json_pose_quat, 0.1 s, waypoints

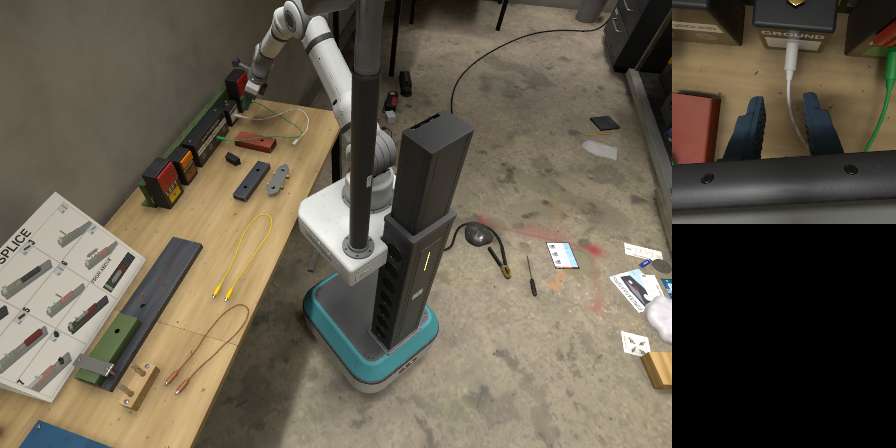R 718 63 100, 32 33 -89, 73 -69 0, 30. Base. Camera -565 578 985, 51 -37 -77, -60 -80 -2
{"arm": {"position": [0.718, 0.063, 0.100], "rotation": [0.091, -0.893, -0.385, -0.216], "gripper": 0.030}, "base": [0.000, 0.000, 0.000]}

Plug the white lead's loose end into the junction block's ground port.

{"arm": {"position": [0.702, 0.053, 0.118], "rotation": [0.108, -0.863, -0.448, -0.206]}, "base": [0.001, 0.000, 0.000]}
